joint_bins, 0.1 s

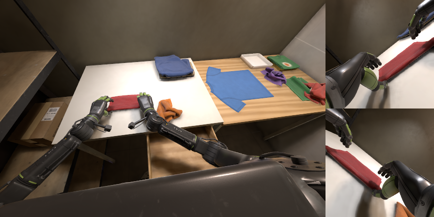R joints 22 8 -56 98 -36 -51 59, 518 62 841, 60 15 -79, 76 20 61, 53, tips 15 13 125, 21 81 125, 4 81 125, -12 82 122, -27 84 110. L joints 6 52 -31 109 -18 -22 68, 520 249 840, 60 -15 -79, -77 18 -62, 54, tips 15 -13 124, 21 -81 125, 4 -81 125, -13 -82 122, -28 -84 109. Torso joints 416. Base. Head -8 55. Camera 93 -8 1374, 57 -8 -82, -14 -99 0

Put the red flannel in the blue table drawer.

129 128 128 131 133 124 124 142 128 128 128 128 128 128 128 128 128 128 128 128 128 128 128 135 134 121 131 138 122 126 143 128 128 128 128 128 128 128 128 128 128 128 128 128 128 128 128 128 128 128 128 128
